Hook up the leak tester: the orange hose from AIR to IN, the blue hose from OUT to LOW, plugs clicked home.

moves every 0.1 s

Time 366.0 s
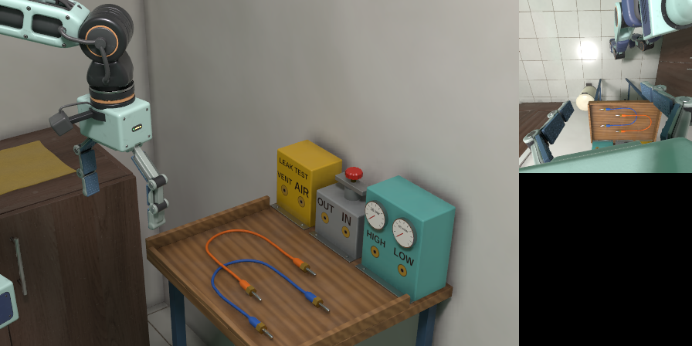C529 R448664518501600500424500565138e360582521

hold
B501498498
B503492491
B507485482
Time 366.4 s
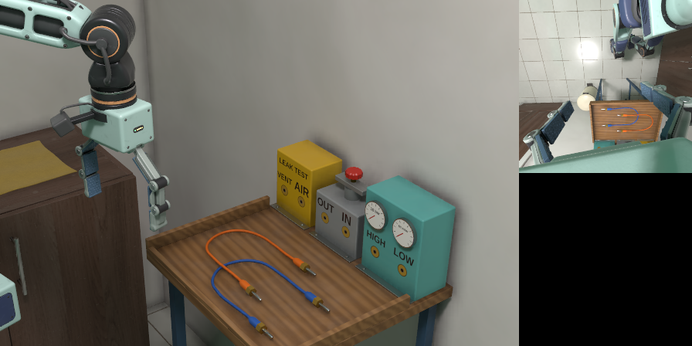C529 R449664517501600500425501566138e362582521

B510478474
B512473469
B513469464
B513467462
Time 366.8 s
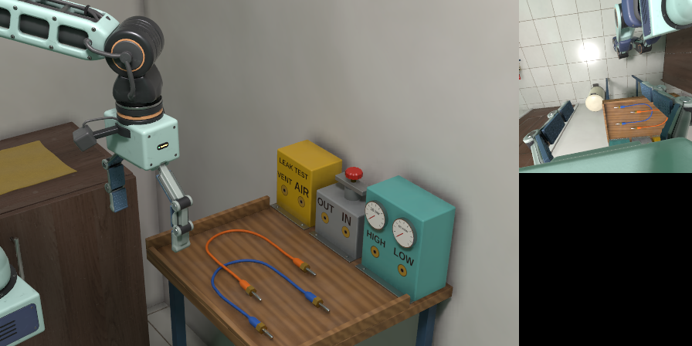C529 R461664502501600500432500573138e373582517

B513468462
B513470464
B512473468
B509478475
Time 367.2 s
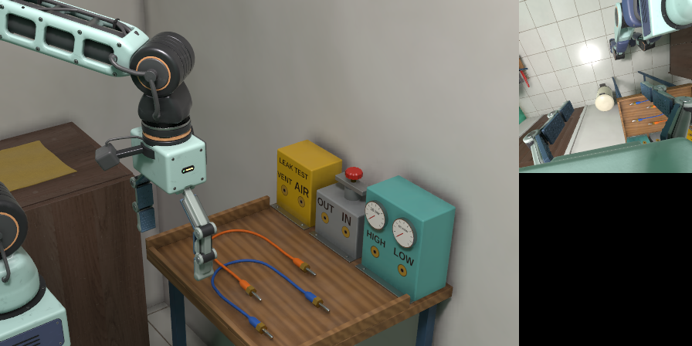C529 R471664487501600500440500580138e385582511

B506485482
B503493491
hold
hold
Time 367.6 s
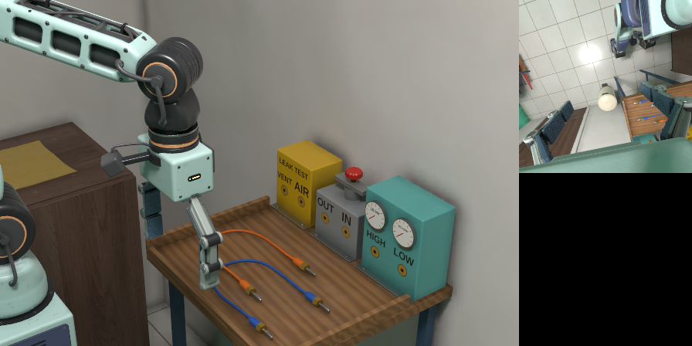C529 R473664484501600500442500582138e389582508

hold
hold
R501501502500501500460
R503503511500503499460
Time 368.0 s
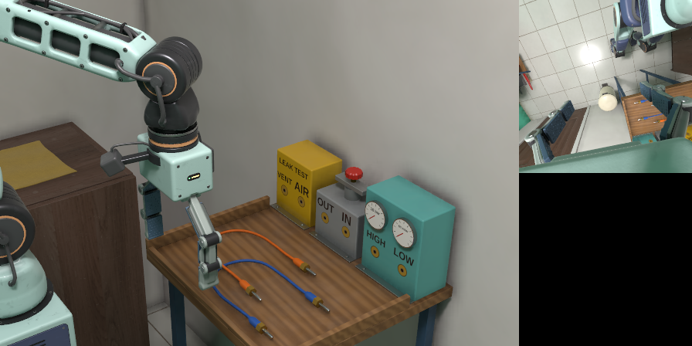C529 R473664484501600500443500582132e389582509

R507506523500507498460
R511510536499511497460
R515513544499514497460
R516513548500514497460
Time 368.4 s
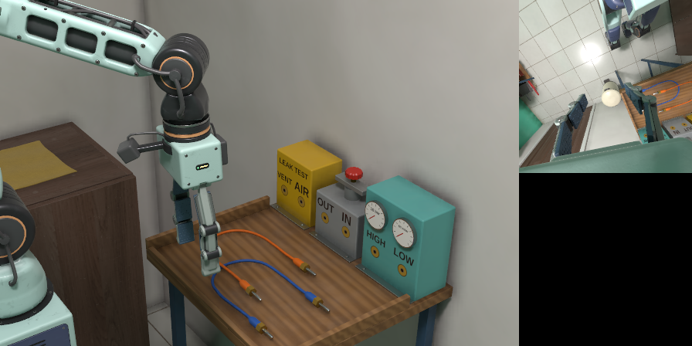C529 R478669501505600498459503591078e389582509

R515514548500514496460
R515514547500515496460
R515514547500515496500
R516515547500515496500
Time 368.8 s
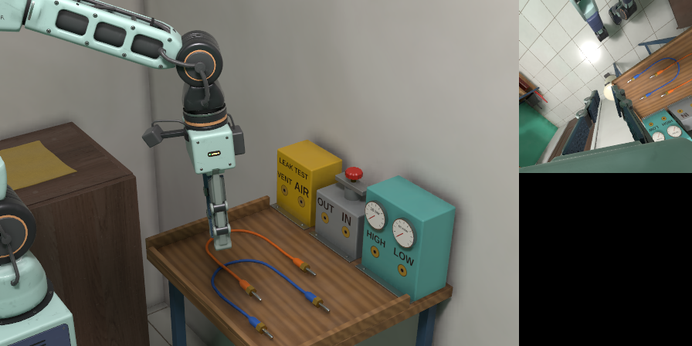C529 R484674519509600496477506597030e394581514

R515515547500515496500
R515515546500515496500
R516515547500514495500
R517516547500514495500
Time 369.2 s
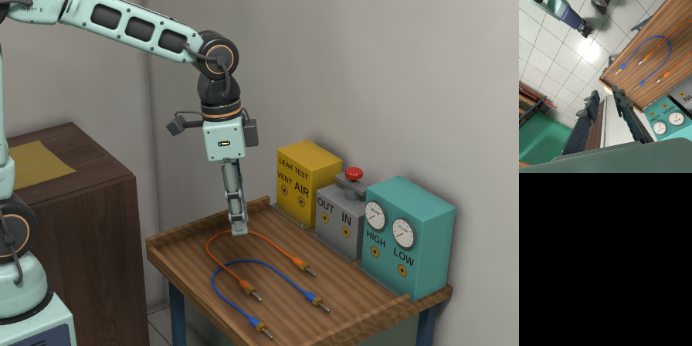C529 R492682543514599492503508600030e403581522

R516517546500515496500
R516517545500515496500
R516518545500515495500
R515518544501514495500
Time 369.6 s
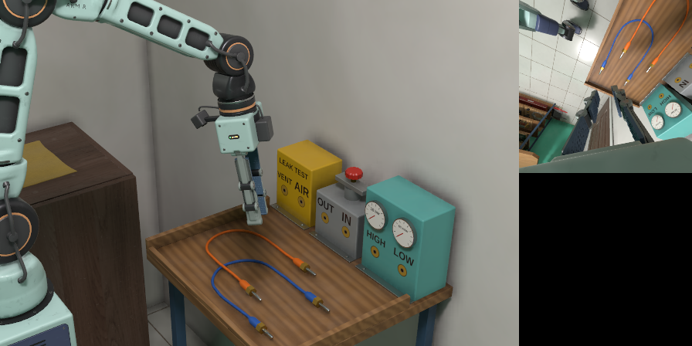C529 R498689560517598488523508597030e414584534

R516519545501515496500
R516521545500515496500
R516522544500514496500
R516523543500514495500
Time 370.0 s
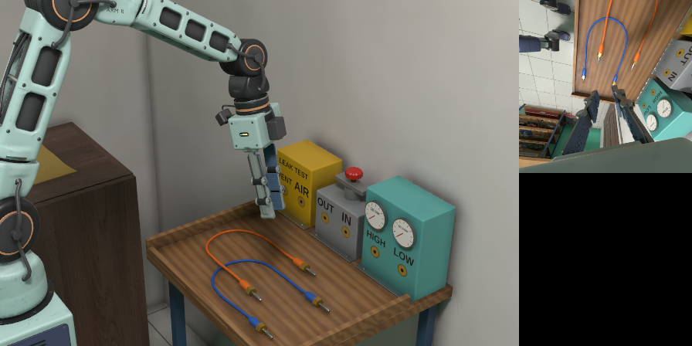C529 R505698580519597483545507589030e425591550

R517524542500515495500
R517526541500515496500
R517529539500515496500
R516533535500514495500
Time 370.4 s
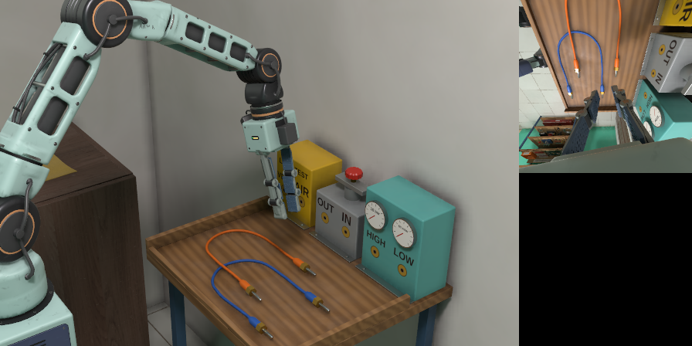C529 R513711601520595477567504574030e434605568

R516535531500514495500
R513533522500512496500
R510529512500509497500
R506522504501506498500
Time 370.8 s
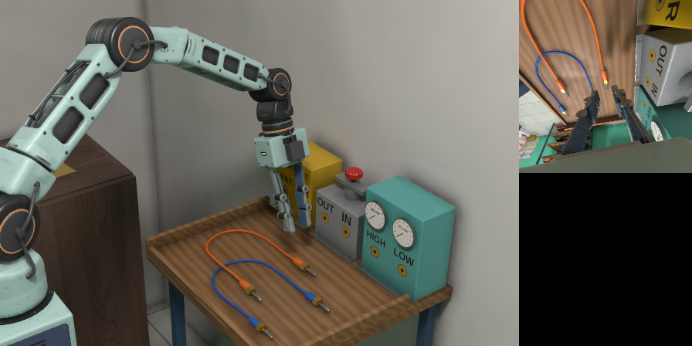C529 R518725609520594472579501562030e441621580

R504516501501505498500
R502510499
R501505499500501499500
hold
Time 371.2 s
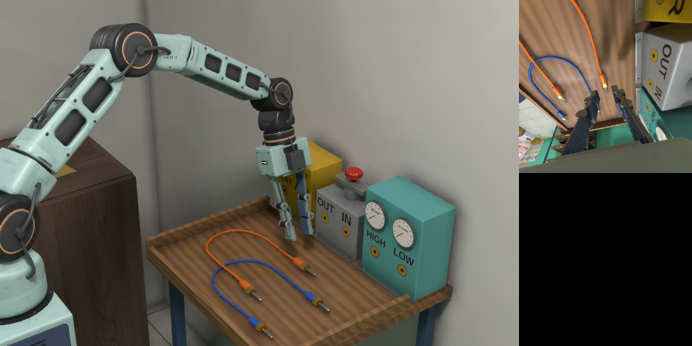C529 R519729609521594472581500559030e442624582

hold
R500500500
hold
R500502500
R499510499
R499519499
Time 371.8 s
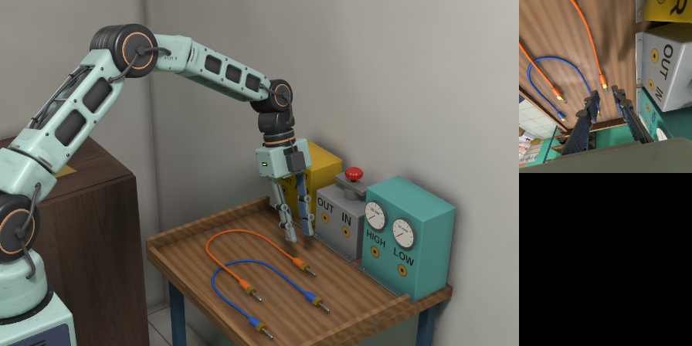C529 R519731609521594472581500559030e442625583

R499526499501501500500
R499529499
R500526499
R501519499
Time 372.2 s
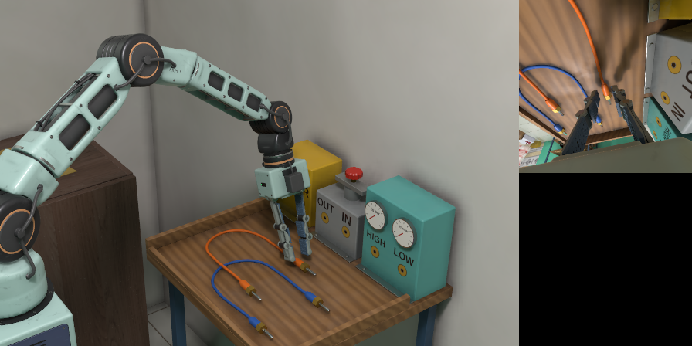C529 R519743608520594472581500558030e444631585

R501512500
R500508499
R500503500
R500502500
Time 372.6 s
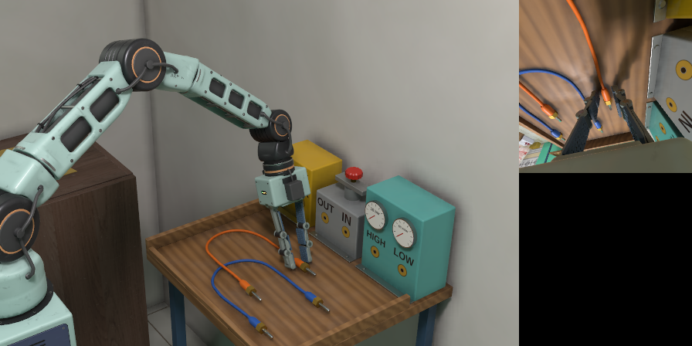C529 R519746608520594473581499558030e445632586

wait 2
R500502500500500500490
R500502500500500500490
R500502500500500500490
R500502500500500500476
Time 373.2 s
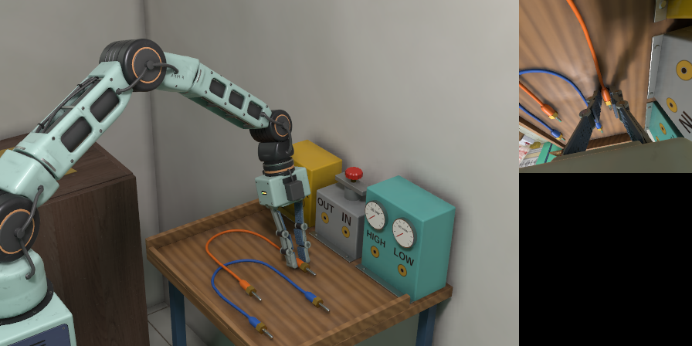C529 R519746608520594473581499558020e445632586

hold
hold
hold
hold
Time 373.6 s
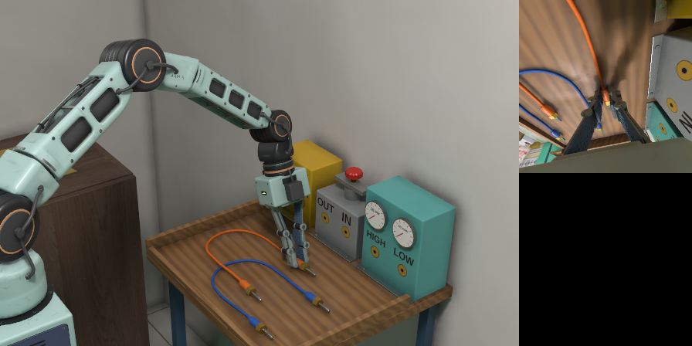C529 R519746608520594472581499558015e445633586

R500499500
R500494500
R499488501500497500500
R498483502500490500500
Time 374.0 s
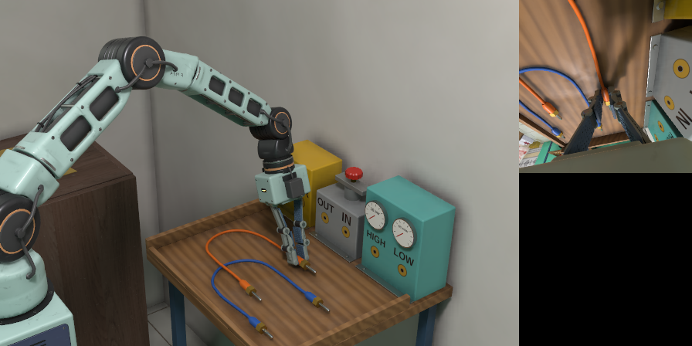C529 R519744608520594473581499559015e444630585

R496482503500485500500
R495481505500482501500
R493483507500481501500
R492485508500482500500
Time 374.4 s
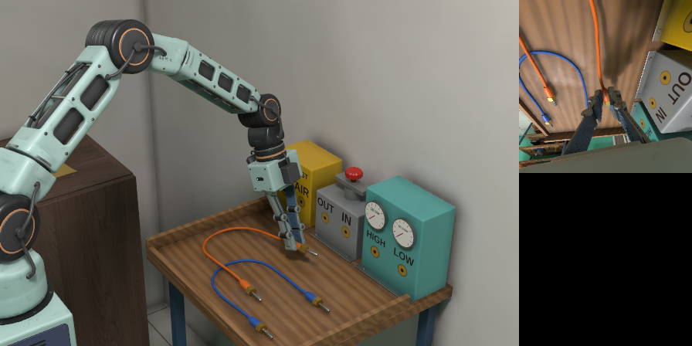C529 R517737610526594479565499576015e440621581

R491486509500482500500
R490487511500481500500
R489489511500481500500
R488491513500481500500
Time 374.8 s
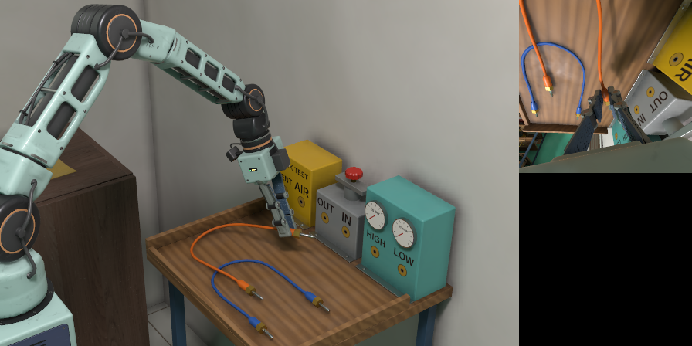C529 R512730615532594488538499593015e435614577

R489493514500481501500
R489495514500482501500
R489496514500482500500
R489497516500481500500
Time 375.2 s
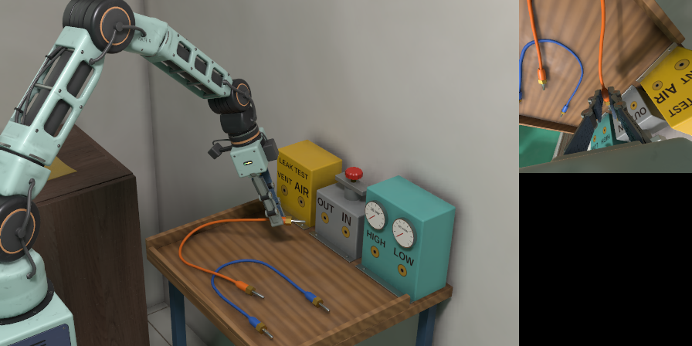C529 R507728621534594497509499600015e433609574

R490500517500482500500
R492502517500481500500
R493504518501481501500
R495506518501481501500
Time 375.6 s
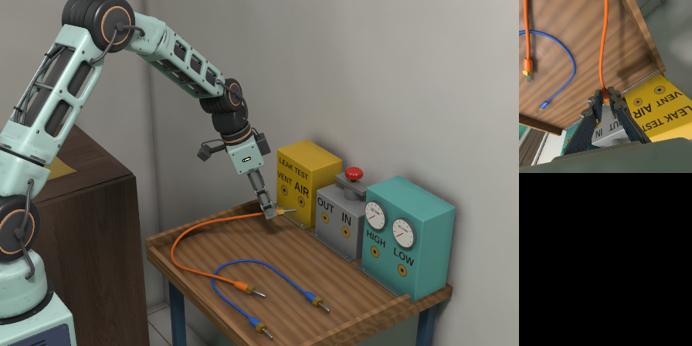C529 R503728629533594507481499598015e435608572

R498508517500481500500
R502510516500481500500
R505510514500483500500
R506508510501486500500
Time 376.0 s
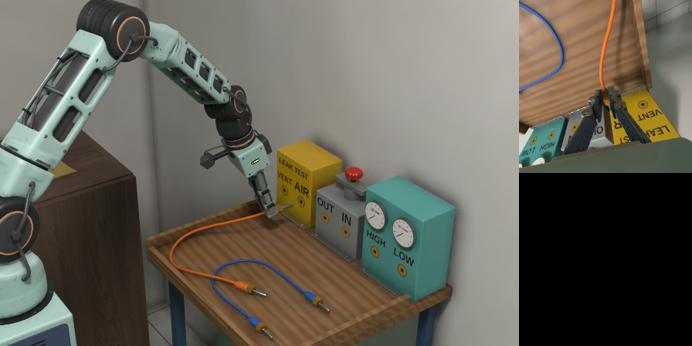C529 R504732636530594516455500589015e441612571

R505506507501489500500
R504504505501492500500
R503503503500495500500
R501502501
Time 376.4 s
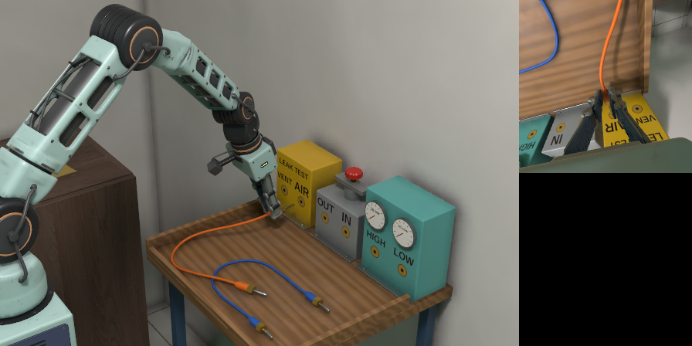C529 R506734638528594520443499582015e446614569

R500501500500499500500
R500500500
hold
hold
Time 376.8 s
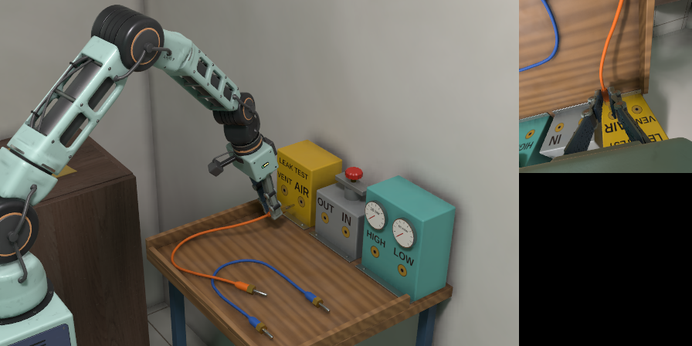C529 R506735638528594520443499582015e446614569

R504499503499500501500
R508498505499499501500
R509499506
R507500505
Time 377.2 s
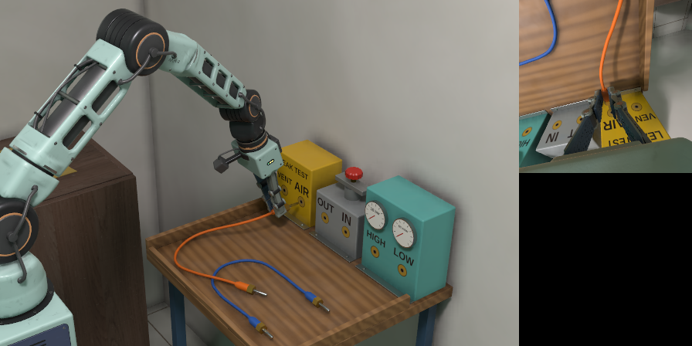C529 R509734640527594520442499581015e448616569

R506500504500500500500
R506500504
R506500504
R505500504
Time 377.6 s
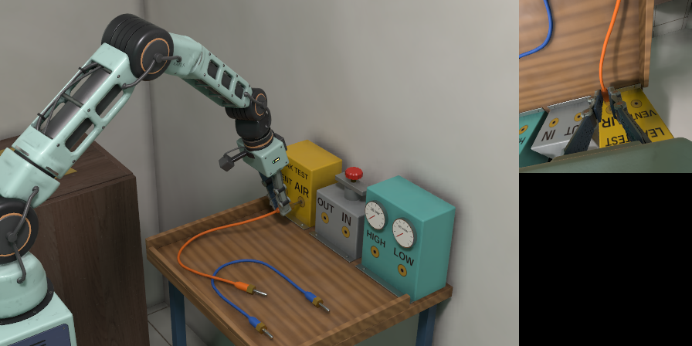C529 R511734642526595519442499581015e450618570

R503500502
hold
hold
R504500503
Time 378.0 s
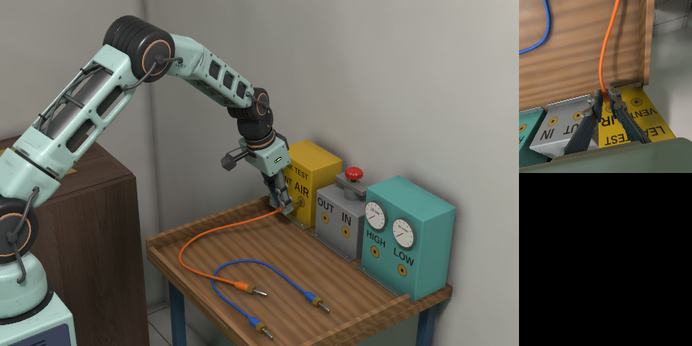C529 R512734642527594520442499581015e450619570

R509500507
R513499509
R515499511
R517498512
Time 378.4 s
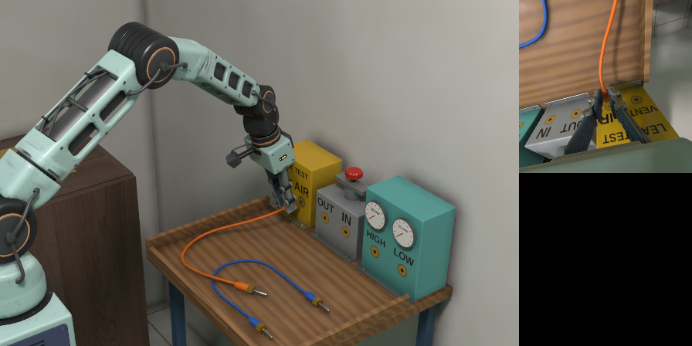C529 R514734644525595518442500582015e452623571

R520498514
R518498512
R517497511
hold
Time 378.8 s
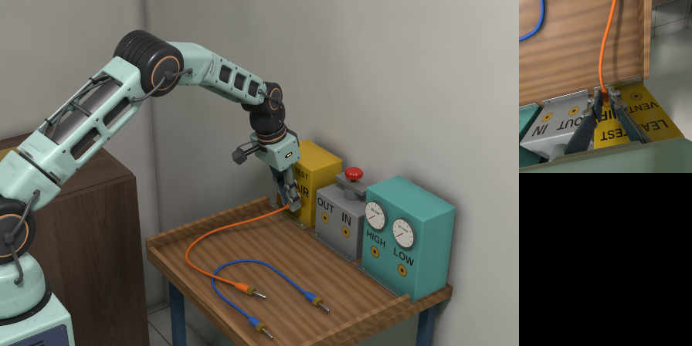C529 R517734646523596517442500582015e454627573

R517498511
hold
hold
R511498507
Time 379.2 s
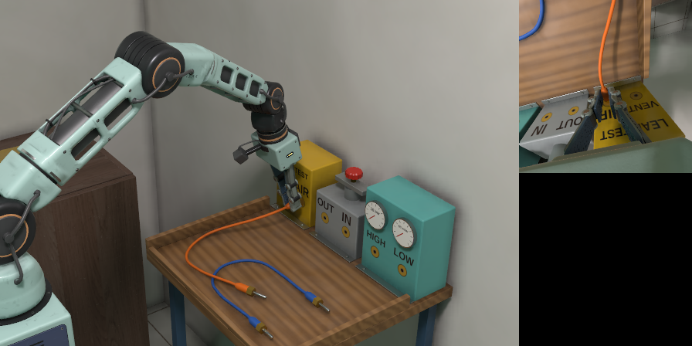C529 R517734646523596517442499582015e455627573

R507499504
R504499502
R502499500
R500499499
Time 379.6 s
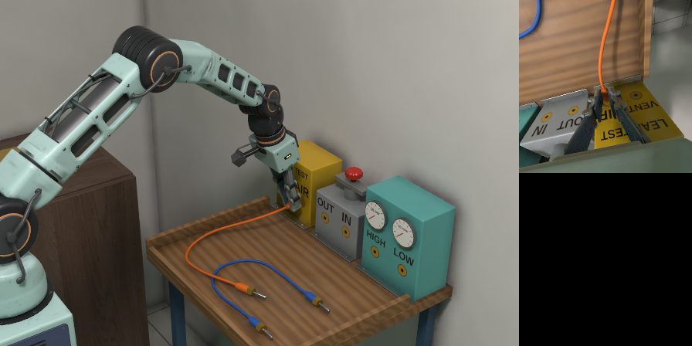C529 R517734646526595519442499582015e453624572

R499499498
R498499498
hold
hold
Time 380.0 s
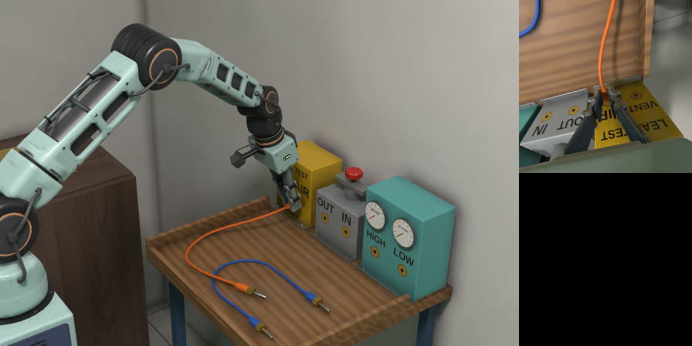C529 R517734646527594520442499582015e452623572

R499499499499500500515
R500499500
R501499500
hold
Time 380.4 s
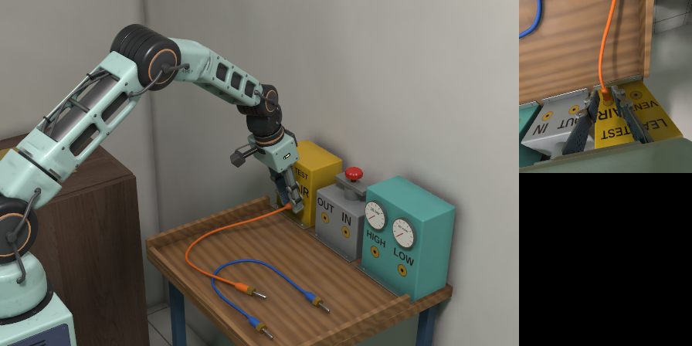C529 R517734646527594519442500582030e452623572

hold
hold
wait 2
R497493497
R494486493
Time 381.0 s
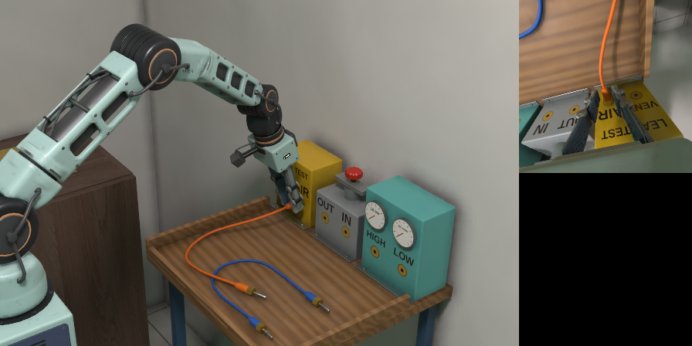C529 R516733645527595519442500581030e452622571

R490481485500505500500
R487483478500511500500
R486485473500515500500
R486488471500518500500
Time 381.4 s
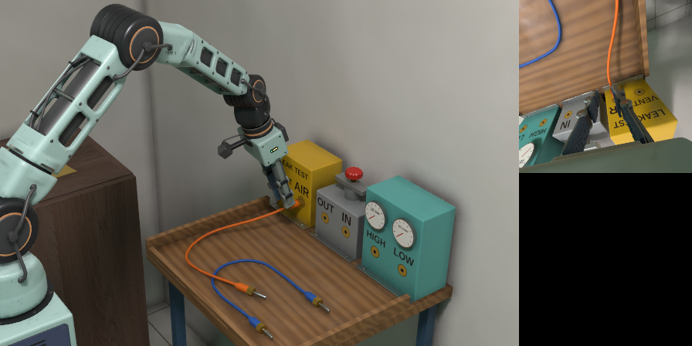C529 R512726638529594517451499587030e444612568

R486492469500519500500
R485495469499519500500
R486496468499520500500
R486498469499520500500
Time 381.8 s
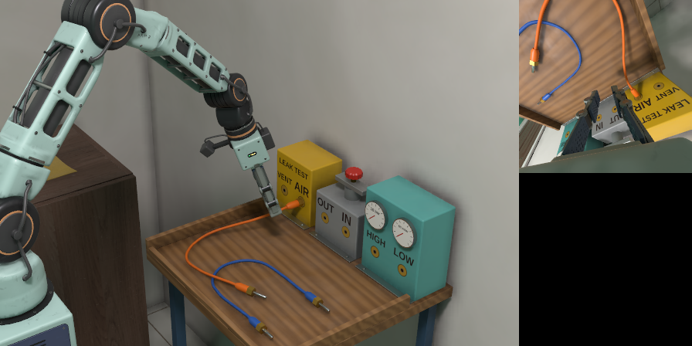C529 R505723623533594507482499598030e434604566

R486500469499519500500e486490496
R486501468499519500500e487491495
R486502467500519500500e486492498
R486504468500519500500
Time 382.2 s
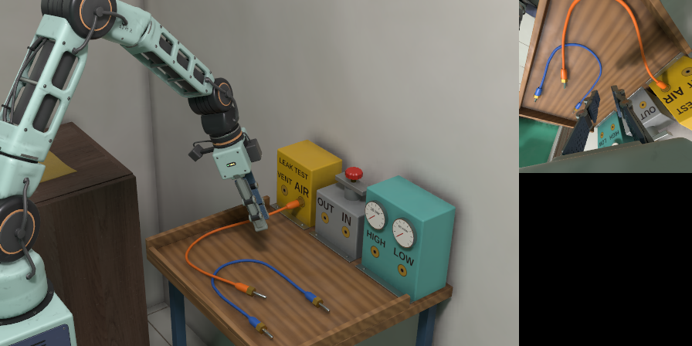C529 R498723609534594497511499599030e427599565

R487505469499519500500
R487507469499519500500
R487509469499519500500
R487512471500519500500
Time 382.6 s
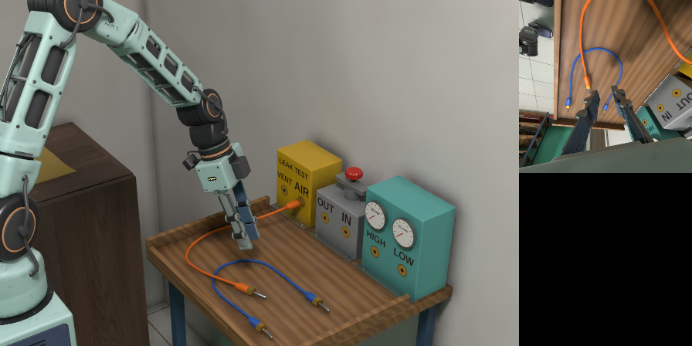C529 R493726597532594489536499593030e423598565

R490513477500516500500
R493513484499513500500
R496512490499509501500
R498510495500506501500
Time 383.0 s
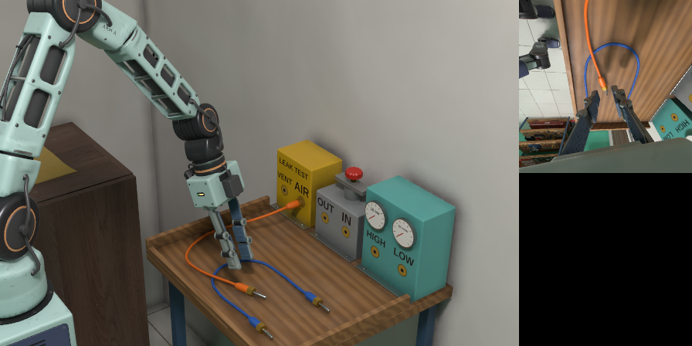C529 R489732587528594481557499582030e422600568

R499506498500504500500
R500503499
R500501500
R500500500500500500500
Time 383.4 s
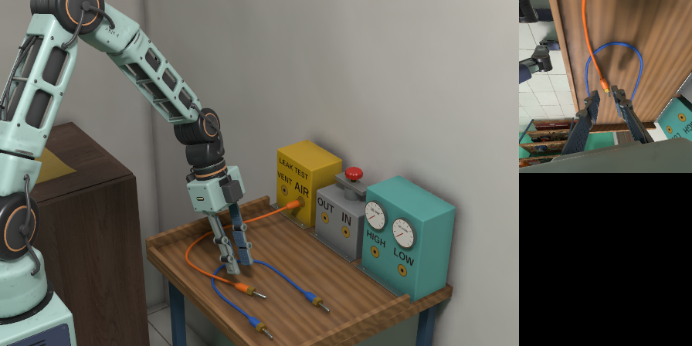C529 R489734586527594480560499580030e423601570

R500500500
hold
R500501500
R500507499500498500500
R500514499500497500500
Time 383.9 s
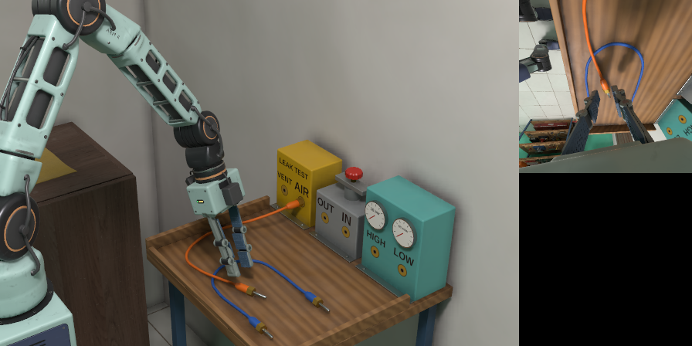C529 R489736586528594481559499581030e423601570

R501519498500496500500
R501521498500495500500
R501518499
R500514499500499499500
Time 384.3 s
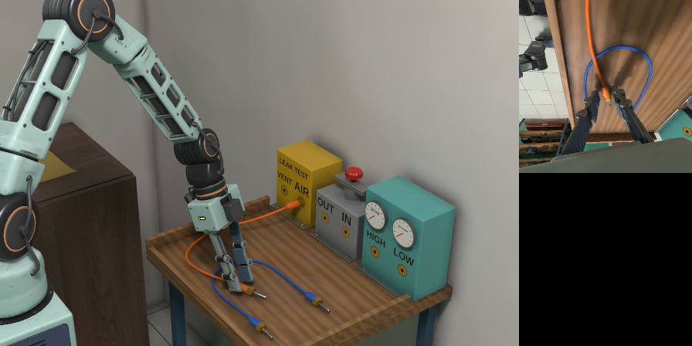C529 R489744586529594482555500584030e426606574

R500509500
R500506500
hold
hold
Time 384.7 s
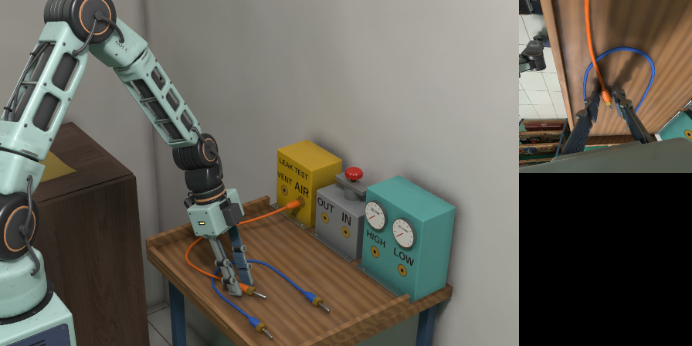C529 R489746586529594482554499584030e426607576

R500502500500500500490
R500502500500500500490
R501502500500500500490
R501501500500500500479
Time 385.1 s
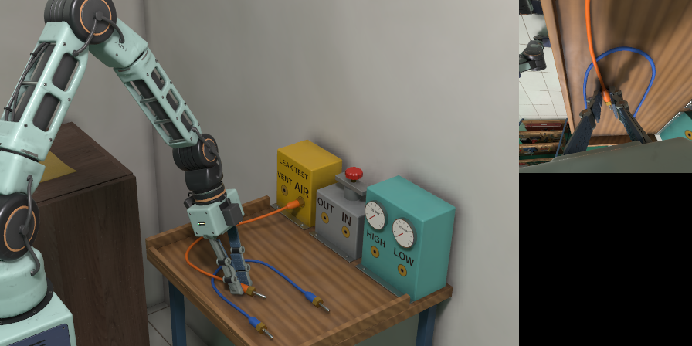C529 R489746586529594482554499584018e426607576

hold
hold
hold
hold
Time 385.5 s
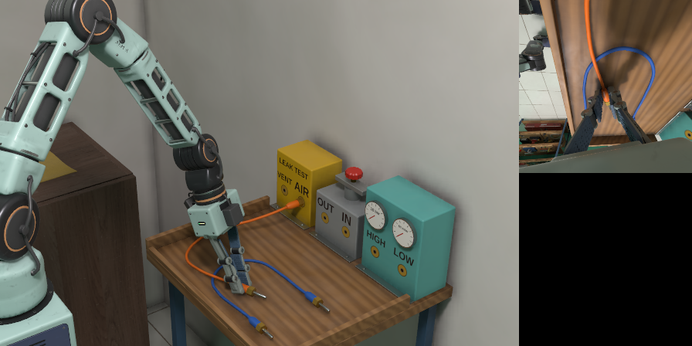C529 R489746586529594482554499584015e426607576

R500497500
R501491500
R502484501500497500500
R505478502500491500500
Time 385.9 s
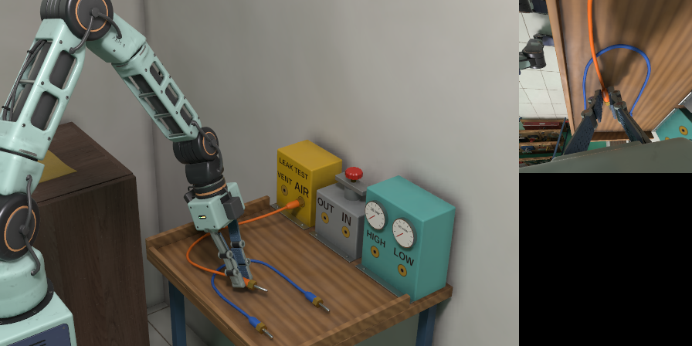C529 R490741586530594483551499586015e425605574

R509476504500486500500
R512477506500484500500
R516480508500483499500
R519483509500482499500
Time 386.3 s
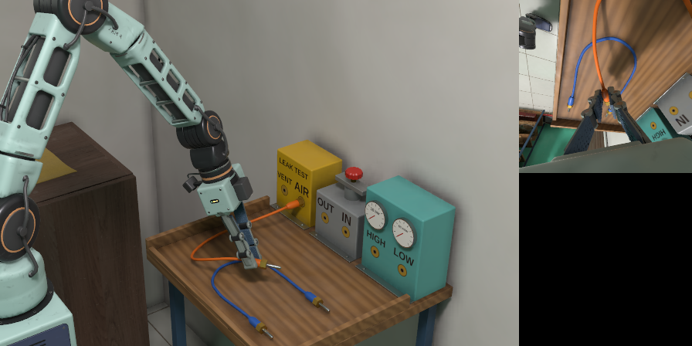C529 R496732588534593491528499596015e425599566

R521487511500482499500
R522491511500482499500
R523494512500482499500
R524496512501483499500
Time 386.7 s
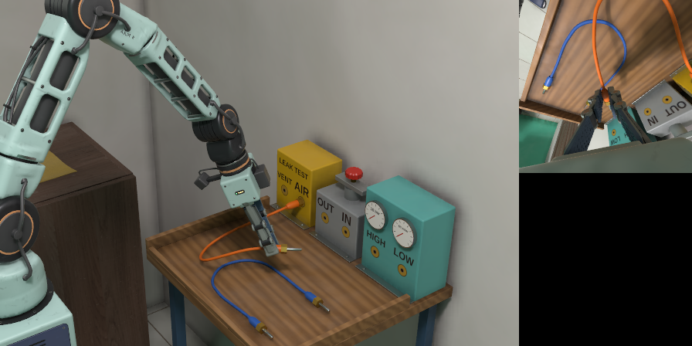C529 R505728593537593499504499600015e431598560

R524499512501483499500
R523501512500482500500
R522504512500482500500
R523506513501482499500
